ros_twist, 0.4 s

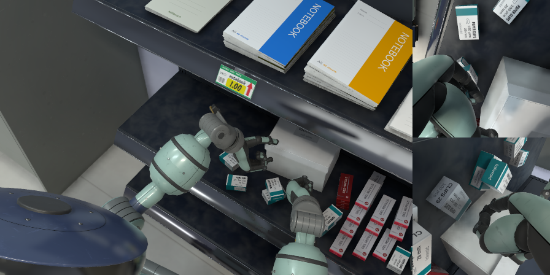R 643 -208 78, 86 -32 -39, 20 93 -32, 0, tips 33 78 95, 29 109 122, 6 40 64, -10 38 59. L 653 -69 145, 69 -65 -31, 37 -6 93, 28, tips 15 -17 124, 15 -76 126, 6 -44 74, -10 -41 66. Camera -107 -348 1250, 52 33 -79, 47 -88 -6

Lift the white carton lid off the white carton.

right_twist: {linear: {x: 0.071, y: 0.003, z: -0.041}, angular: {x: 0.00, y: 0.00, z: 0.00}}
right_gripper: {position: 0.000}
right_thumb: {thumb_x: 0.000, thumb_y: 0.000, thumb_z: 0.000}
right_index: {index_x: 0.000, index_y: 0.000, index_z: 0.000}
right_middle: {middle_x: 0.000, middle_y: 0.000, middle_z: 0.000}
right_ring: {ring_x: 0.000, ring_y: 0.000, ring_z: 0.000}
left_twist: {linear: {x: 0.026, y: -0.011, z: -0.011}, angular: {x: 0.00, y: 0.00, z: 0.00}}
left_gripper: {position: 0.028}
left_thumb: {thumb_x: 0.000, thumb_y: 0.000, thumb_z: 0.000}
left_index: {index_x: 0.000, index_y: 0.000, index_z: 0.000}
left_middle: {middle_x: 0.000, middle_y: 0.000, middle_z: 0.000}
left_ring: {ring_x: 0.000, ring_y: 0.000, ring_z: 0.000}
